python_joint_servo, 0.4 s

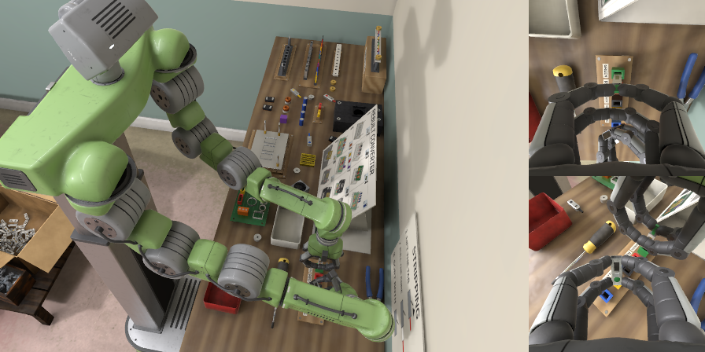R joints 6 38 36 10 101 -159 28, 539 -127 927, -47 52 -71, 74 67 0, 10, tips 18 -13 145, 18 13 146, -18 13 145, -18 -13 146. L joints -28 14 57 34 49 -133 -103, 539 -47 924, 0 0 -100, 100 0 0, 1, tips 18 8 131, 18 -9 129, -18 -14 127, -18 -3 127. Torso joints 729. Base. Camera 472 -605 1990, -11 62 -78, 98 18 0
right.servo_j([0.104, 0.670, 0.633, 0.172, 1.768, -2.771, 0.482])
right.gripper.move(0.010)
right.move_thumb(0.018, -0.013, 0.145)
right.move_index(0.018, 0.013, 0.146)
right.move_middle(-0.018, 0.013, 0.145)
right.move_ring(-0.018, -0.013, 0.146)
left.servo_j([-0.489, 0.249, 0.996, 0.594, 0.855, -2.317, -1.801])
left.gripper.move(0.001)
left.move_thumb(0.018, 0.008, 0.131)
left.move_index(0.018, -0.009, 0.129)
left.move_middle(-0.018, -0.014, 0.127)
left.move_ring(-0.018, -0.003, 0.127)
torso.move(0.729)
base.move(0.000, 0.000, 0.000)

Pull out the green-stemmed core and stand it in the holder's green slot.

right.gripper.move(0.000)
right.move_thumb(0.018, 0.010, 0.133)
right.move_index(0.018, -0.020, 0.126)
right.move_middle(-0.018, -0.020, 0.126)
right.move_ring(-0.018, 0.020, 0.126)
left.servo_j([-0.485, 0.247, 0.986, 0.599, 0.849, -2.307, -1.811])
left.gripper.move(0.000)
left.move_thumb(0.018, -0.007, 0.119)
left.move_index(0.018, 0.010, 0.115)
left.move_middle(-0.018, 0.002, 0.119)
left.move_ring(-0.018, -0.019, 0.115)
